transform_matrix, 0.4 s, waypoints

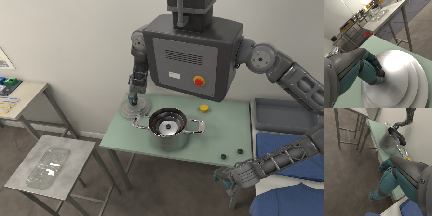R -242 -246 213, -7 -15 -99, 46 87 -17, 79, tips 15 0 124, 21 93 125, 4 94 126, -12 94 122. L 188 568 57, 0 0 -100, 100 -1 0, 26, tips 15 -25 125, 24 -66 126, 7 -66 127, -10 -41 66. Base. Camera -692 -291 1171, 58 40 -71, 47 -87 -11
right matrix: -0.884 0.462 -0.073 -0.242 0.468 0.871 -0.152 -0.246 -0.006 -0.168 -0.986 0.213; gripper: 0.079; thumb: 0.015 0.000 0.124; index: 0.021 0.093 0.125; middle: 0.004 0.094 0.126; ring: -0.012 0.094 0.122
left matrix: 0.005 1.000 0.002 0.188 1.000 -0.005 -0.003 0.568 -0.003 0.002 -1.000 0.057; gripper: 0.026; thumb: 0.015 -0.025 0.125; index: 0.024 -0.066 0.126; middle: 0.007 -0.066 0.127; ring: -0.010 -0.041 0.066
base: 0.000 0.000 0.000

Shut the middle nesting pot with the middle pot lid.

right matrix: -0.884 0.462 -0.073 -0.241 0.468 0.871 -0.152 -0.246 -0.006 -0.168 -0.986 0.213
left matrix: 0.402 0.916 0.001 0.189 0.916 -0.402 -0.004 0.568 -0.003 0.003 -1.000 0.054; gripper: 0.009; thumb: 0.018 -0.055 0.114; index: 0.022 -0.053 0.122; middle: 0.006 -0.053 0.120; ring: -0.010 -0.041 0.062
